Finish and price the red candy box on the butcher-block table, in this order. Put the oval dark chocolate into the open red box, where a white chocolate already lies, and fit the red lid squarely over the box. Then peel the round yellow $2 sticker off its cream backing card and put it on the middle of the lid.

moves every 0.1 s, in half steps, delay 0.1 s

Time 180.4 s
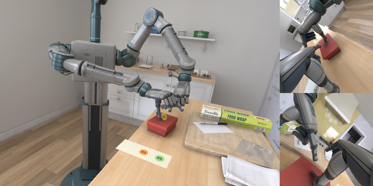C518 R541574418550583476575444465060t517489622i521592622m506537587r491532578l482532570e413536450 L555579446517598503546490588087t515512622i527360592m506461589r491468578l482468570e516472509

hold
hold
L493504493
L484508488
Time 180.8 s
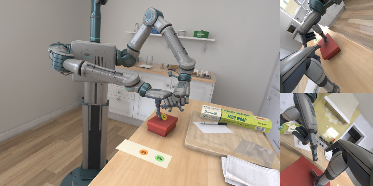C518 R541574418550583476575444465060t517489622i521592622m506537587r491532578l482532570e413536450 L555579446517598503546490588087t515512622i527360592m506461589r491468578l482468570e516472509

L480510487
L480510485
L484514488
L488518490
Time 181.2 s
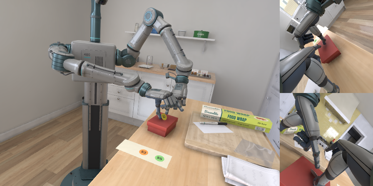C518 R541574418550583476575444465060t517489622i521592622m506537587r491532578l482532570e413536450 L551581443517598503546489588087t515512622i527360592m506461589r491468578l482468570e515472508

R500500500 L495520495
L500518498
hold
L500502500
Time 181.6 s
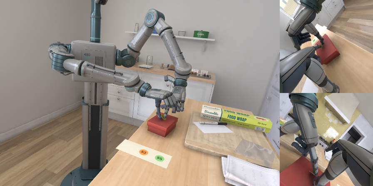C518 R541574418550583476575444465060t517489622i521592622m506537587r491532578l482532570e413536450 L550585442517598503546489588087t515512622i527360592m506461589r491468578l482468570e517474507

hold
hold
Li501500500
hold
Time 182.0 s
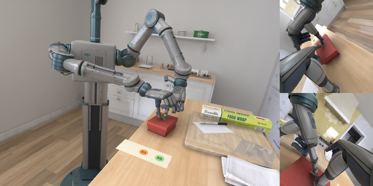C518 R541574418550583476575444465060t517489622i521592622m506537587r491532578l482532570e413536450 L550585442517598503546490588087t515512622i527360592m506461589r491468578l482468570e518474507

L500502500
L500504500
L500504500
L500506500i501501501
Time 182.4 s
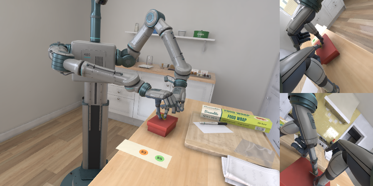C518 R541574418550583476575444465060t517489622i521592622m506537587r491532578l482532570e413536450 L550585442517598503546490588087t515512622i527360592m506461589r491468578l482468570e518474507

hold
Li500502503
hold
L500504500i501503504
